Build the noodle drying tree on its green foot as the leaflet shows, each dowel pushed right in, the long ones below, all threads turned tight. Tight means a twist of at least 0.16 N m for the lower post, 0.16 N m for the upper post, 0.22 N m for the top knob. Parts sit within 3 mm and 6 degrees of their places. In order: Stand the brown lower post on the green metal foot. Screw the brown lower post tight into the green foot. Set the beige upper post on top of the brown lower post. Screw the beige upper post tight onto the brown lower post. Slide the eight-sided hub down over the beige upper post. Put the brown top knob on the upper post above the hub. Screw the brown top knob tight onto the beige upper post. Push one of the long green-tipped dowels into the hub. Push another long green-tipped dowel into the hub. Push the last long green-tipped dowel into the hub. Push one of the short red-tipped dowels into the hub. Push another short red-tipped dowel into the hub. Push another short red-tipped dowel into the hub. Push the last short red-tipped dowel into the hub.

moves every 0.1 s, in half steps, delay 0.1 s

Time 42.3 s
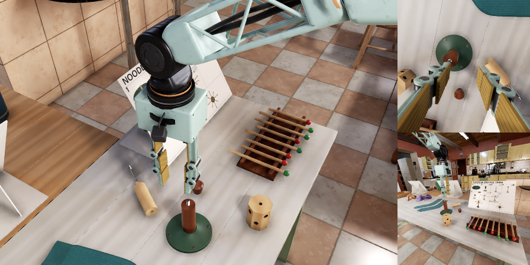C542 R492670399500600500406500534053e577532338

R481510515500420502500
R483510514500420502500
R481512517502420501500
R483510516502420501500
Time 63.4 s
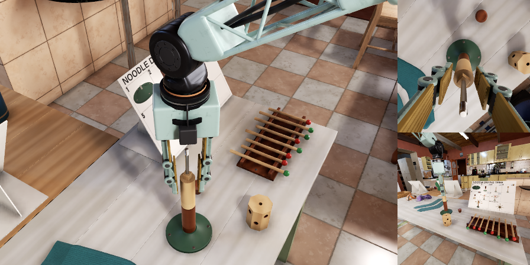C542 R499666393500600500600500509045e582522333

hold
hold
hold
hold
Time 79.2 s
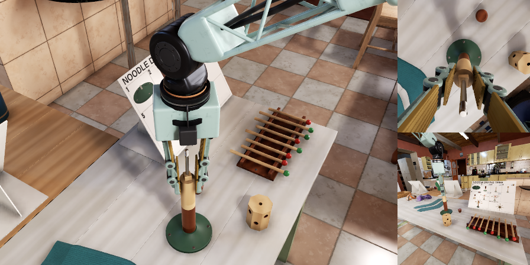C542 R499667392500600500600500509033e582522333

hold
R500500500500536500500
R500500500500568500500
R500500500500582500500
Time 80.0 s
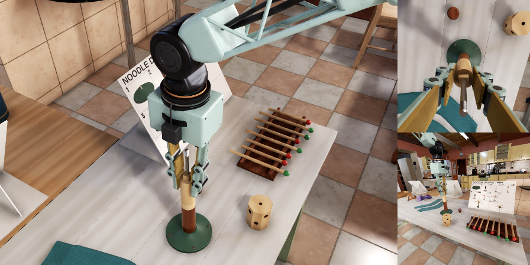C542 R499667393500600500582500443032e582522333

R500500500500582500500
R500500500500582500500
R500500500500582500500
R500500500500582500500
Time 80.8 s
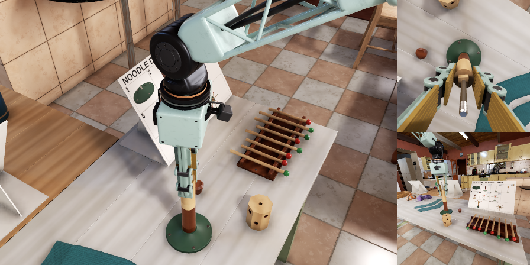C542 R499667392500600500467500406032e582522333

R500500500498582500500
R500500500498582500500
R500500500500584500500
R500500500500582500500
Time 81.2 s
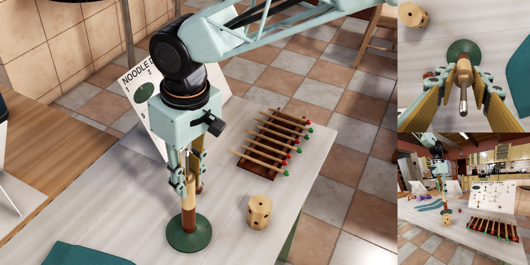C542 R499667393500600500423500436032e582522333

R500500500499582502500
R500500500499582502500
R500500500500582500500
R500500500500582500500
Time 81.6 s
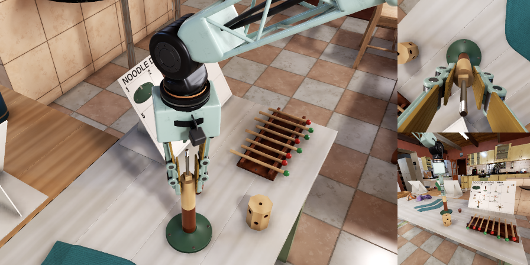C542 R499667393500600500400500492032e582522333

R500500500500582502500
R500500500500582502500
R500500500500582500500
R500500500500584500500
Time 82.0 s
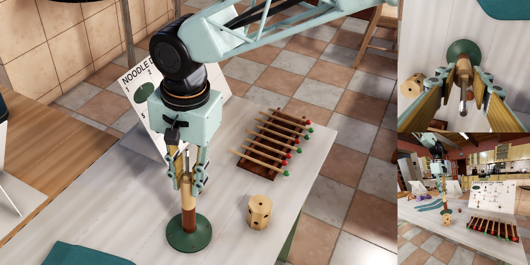C542 R499667392500600500413500550032e582523333

R500500500500584502500
R500500500500586500500
R500500500500588500500
R500500500500586500500
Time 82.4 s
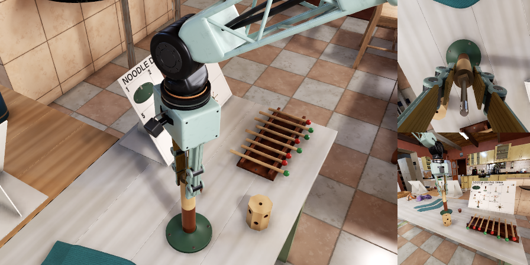C542 R499667393500600500464500593033e582523333

R500500500500582502500
R500500500500576500500
R500500500500564500500
R500500500500552500500
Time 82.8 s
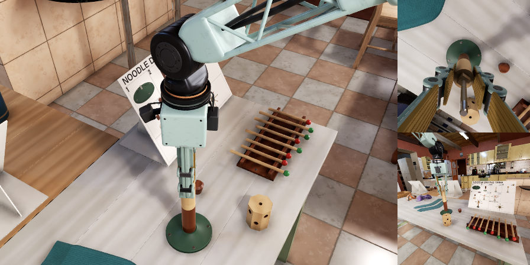C542 R499667392500600500513500599033e582522333

R500500500500530500500
R500500500500512500500
hold
hold
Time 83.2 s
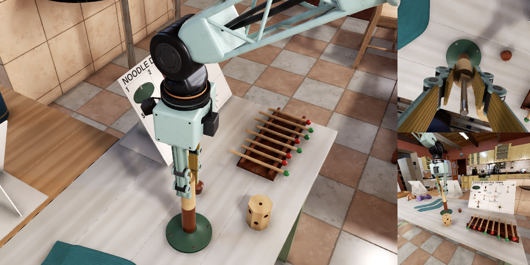C542 R499667392500600500536500593032e582522333

R500500500500504500517
hold
hold
hold
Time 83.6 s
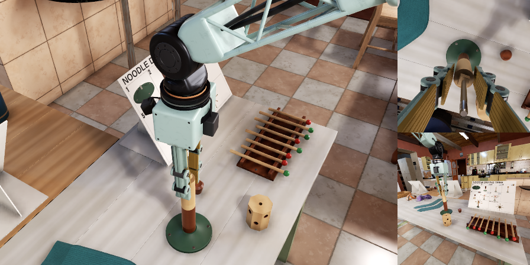C542 R499667393500600500537500593046e582522333

hold
hold
R500488500
R504474499500498500509
R517468502500490500500
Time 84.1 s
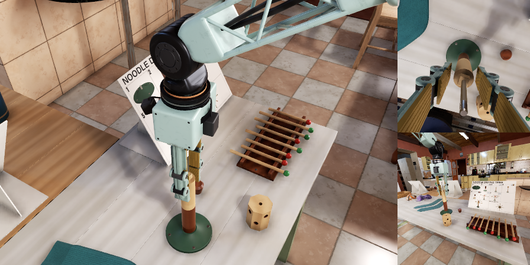C542 R499666393500600500538500593050e582522333

R534474506500482500517
R560494513498470500500
R584514516498458500507
R601538520500450500500
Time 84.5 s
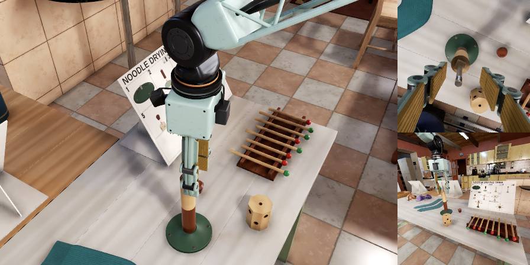C542 R506661394500600500525500597066e587516333

R609550520500446498504
R610558522500444498500
R606560523500446498500
R590554516500456498500
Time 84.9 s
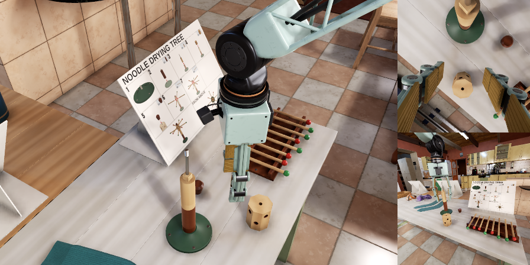C542 R528671398499600500486500599078e597511338

R568548511501466498500
R543538507501478496500
R521524503501488496500
R507512503
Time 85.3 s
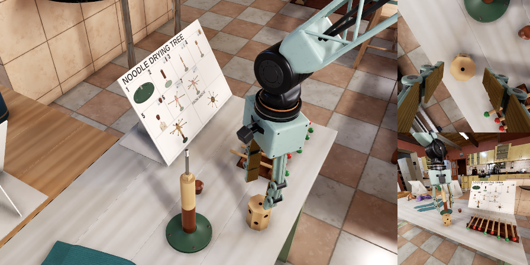C542 R543682401498600500460500592078e602511343

hold
hold
hold
R500512498
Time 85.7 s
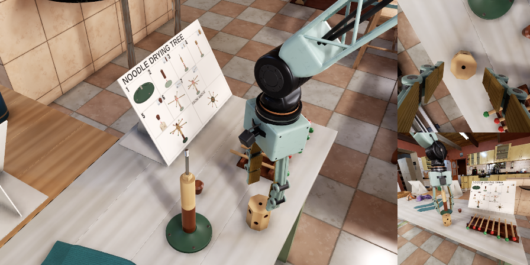C542 R544683401500600500459500591078e601512344

R500528498
R500550500
R500562500
R500562500
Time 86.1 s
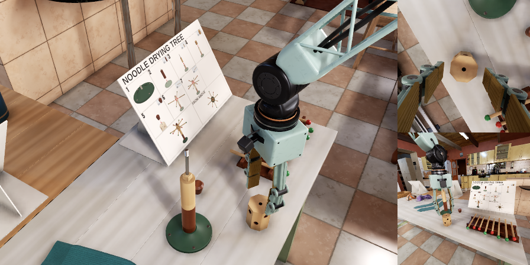C542 R544690401500600500459500591078e598518347

R500552500
R500534500500500502500
R500520500
hold
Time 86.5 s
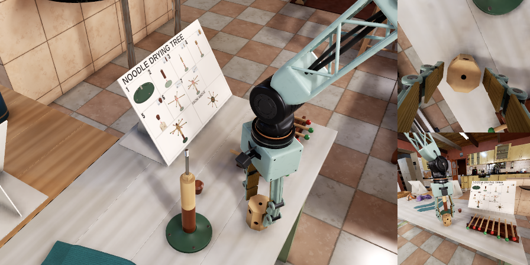C542 R544700401500600499459501591078e596522350

R500502500
hold
R500500500500500500465
hold
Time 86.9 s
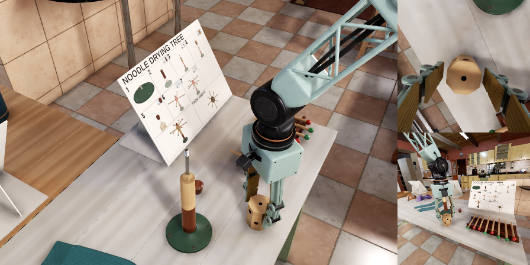C542 R544701401500600500459500591078e595523350

hold
hold
hold
hold
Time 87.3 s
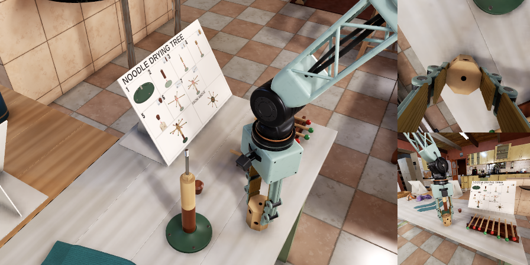C542 R544701401500600500459500591057e595523350

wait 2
R500486500
R498470499500498500500
R493444497500490500500
R485424497500482500500
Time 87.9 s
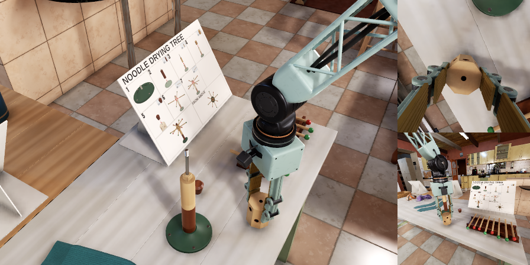C542 R544697400500600500458500591057e596521349

R474402496500470500500
R466388494500460498500
R457384491500452498500
R453382492500448498500
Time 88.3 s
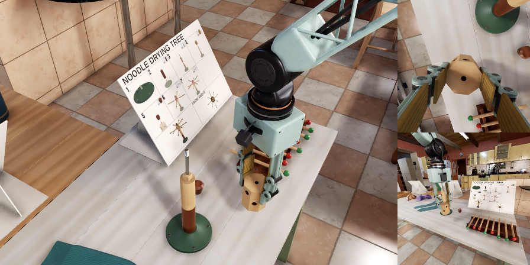C542 R538676399500600501437499578057e600511341

R453384492498444500500
R451384491498444500500
R449388491498444500500
R442390491500444500500
